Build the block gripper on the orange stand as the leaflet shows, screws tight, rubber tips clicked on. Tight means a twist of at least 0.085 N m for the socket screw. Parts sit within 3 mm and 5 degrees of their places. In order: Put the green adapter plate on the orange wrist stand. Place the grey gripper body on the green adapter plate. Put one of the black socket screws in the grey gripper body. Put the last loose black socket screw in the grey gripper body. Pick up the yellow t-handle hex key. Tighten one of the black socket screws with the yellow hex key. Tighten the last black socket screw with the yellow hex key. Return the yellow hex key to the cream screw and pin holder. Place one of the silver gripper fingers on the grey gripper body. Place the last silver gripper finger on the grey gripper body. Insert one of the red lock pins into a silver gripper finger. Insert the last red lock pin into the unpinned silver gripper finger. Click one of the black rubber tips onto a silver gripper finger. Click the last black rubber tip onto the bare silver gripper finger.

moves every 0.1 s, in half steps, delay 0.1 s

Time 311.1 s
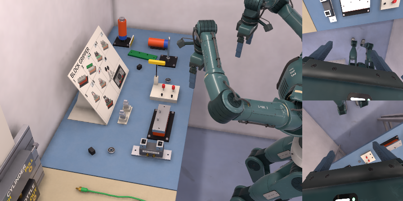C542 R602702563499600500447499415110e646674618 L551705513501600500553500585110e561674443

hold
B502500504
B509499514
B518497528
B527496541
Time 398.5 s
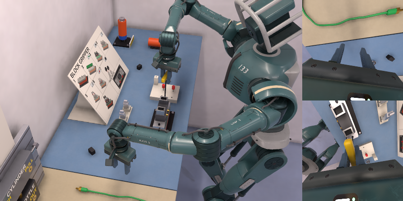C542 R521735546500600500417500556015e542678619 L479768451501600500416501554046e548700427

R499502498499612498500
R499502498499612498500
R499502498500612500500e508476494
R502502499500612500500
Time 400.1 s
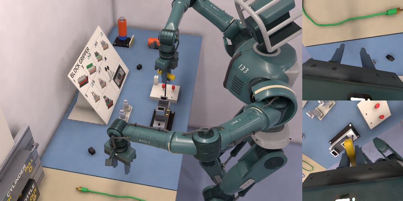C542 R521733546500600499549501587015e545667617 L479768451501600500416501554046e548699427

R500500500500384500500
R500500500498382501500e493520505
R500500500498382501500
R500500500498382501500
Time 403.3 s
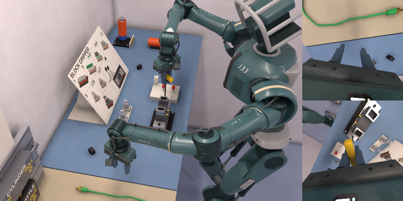C542 R521735546500600500414500449015e540684619 L479768451501600500416501554046e548699427

R500502500500618500500e507480503
R500502500500618500500
R500502500500620500500
R500502500500620500500
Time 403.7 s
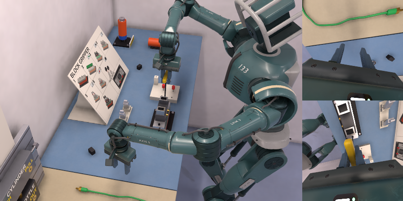C542 R521735546500600500406500535015e541681619 L479768451501600500416501554046e548699427

R500502500500620500500e508478497
R501502497500618500500
R501502497500620500500
R499502498500620500500
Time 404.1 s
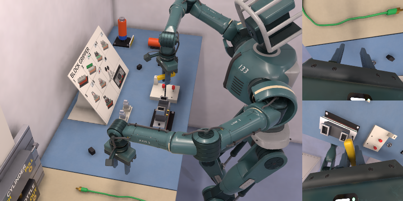C542 R521735546500600500469500595015e542676618 L479768451501600500416501554046e548700427

R500502500500618500500e509474496
R500502500500620500500
R500502500500618500500
R500502500500618500500
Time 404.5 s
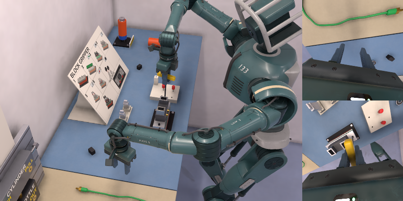C542 R521735546500600499564501577015e544670617 L479768451501600500416501554046e548699427

R500502500500618500500e510472490
R499500498500604500500
R499492498500520500500
R500486500500430500500
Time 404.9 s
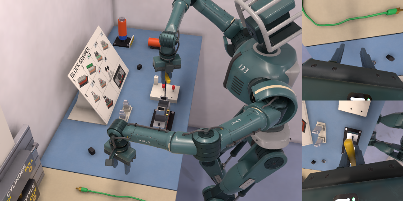C542 R521735546500600500597501523015e546666616 L479768451501600500416501554046e548699427

R500488500499388498500
R500496500500382500500
R500500500498382501500e492522506
R500500500498380501500
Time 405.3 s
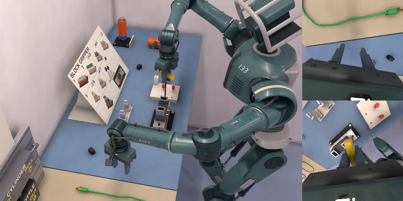C542 R521734546500600499550500587015e544670617 L479768451501600500416501554046e548699427

R500500500500382500500
R500500500500382500500
R500500500500380500500
R500500500500382500500e495516503
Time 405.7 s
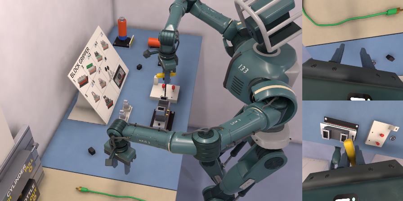C542 R521734546500600500453500588015e542677618 L479768451501600500416501554046e548699427

R500500500500384500500
R500500500500382500500
R500502500500380500500
R500502500500382500500e495516503
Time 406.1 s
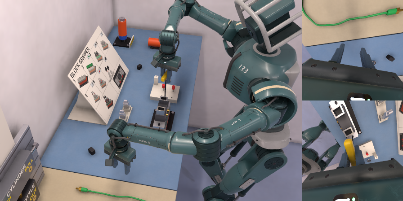C542 R521734546500600500405500530015e541680618 L479768451501600500416501554046e548699427

R500500500498382501500
R500500500499382498500
R500500500500382500500
R500500500500382500500e496514498
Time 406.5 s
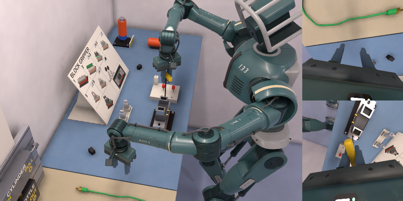C542 R521734546500600500417500445015e540684619 L479768451501600500416501554046e548699427

R500500500500382500500
R500500500500380500500
R500500500500382500500
R500502500500382500500e497512499
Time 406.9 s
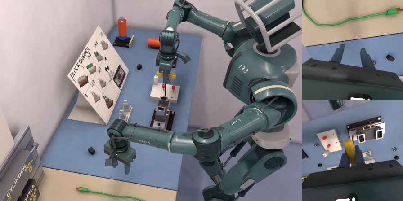C542 R521734546500600500491500400015e539688619 L479768451501600500416501554046e548699427

R500506500500382500500
R500512500500390500500
R500510500500432500500
R500506500500474500500
